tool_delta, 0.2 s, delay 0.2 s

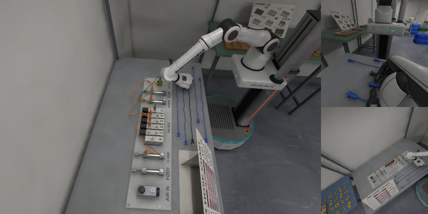R 230 903 931, 3 84 54, 100 0 -4, 13, tips 24 41 155, 25 89 157, 9 61 105, -14 57 94, -31 56 85. Base. Camera 903, 5 80 59, 100 -6 0

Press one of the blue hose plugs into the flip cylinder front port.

R498500503500500500492t500505500i501492500m500500500r500501499l500500499 B500500500
